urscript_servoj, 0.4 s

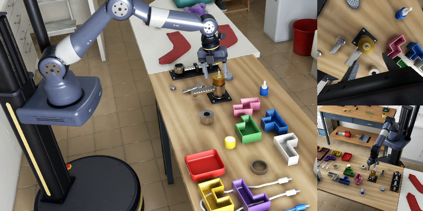R joints -14 60 46 -4 67 115, 690 141 940, 14 -4 -99, 98 -16 15, 72. Torso joints 519. Camera 778 -1106 1750, -22 77 -60, 98 19 -10
servoj([-0.2445, 1.0465, 0.7996, -0.0764, 1.1668, 2.0063])
rq_move(88)
set_torso([0.519])

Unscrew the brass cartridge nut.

servoj([-0.2630, 1.1805, 0.5570, -0.0107, 1.3779, 2.7248])
